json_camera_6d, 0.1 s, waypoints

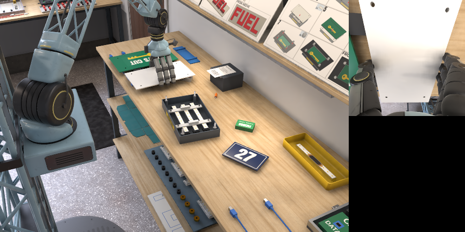R -72 -205 1742, 3 84 55, 42 48 -77, 152, tips 0 -95 174, 30 95 175, 0 95 175, -30 95 175. Camera 869, -2 -82 -57
{"arm": {"position": [-0.072, -0.205, 1.742], "rotation": [0.907, -0.254, 0.335, 0.420, 0.483, -0.768], "gripper": 0.152, "thumb": [0.000, -0.095, 0.174], "index": [0.030, 0.095, 0.175], "middle": [0.000, 0.095, 0.175], "ring": [-0.030, 0.095, 0.175]}}

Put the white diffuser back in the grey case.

{"arm": {"position": [-0.072, -0.221, 1.731], "rotation": [0.907, -0.254, 0.336, 0.420, 0.483, -0.768], "gripper": 0.151, "thumb": [0.000, -0.061, 0.184], "index": [0.030, 0.076, 0.182], "middle": [0.000, 0.075, 0.182], "ring": [-0.030, 0.075, 0.182]}}
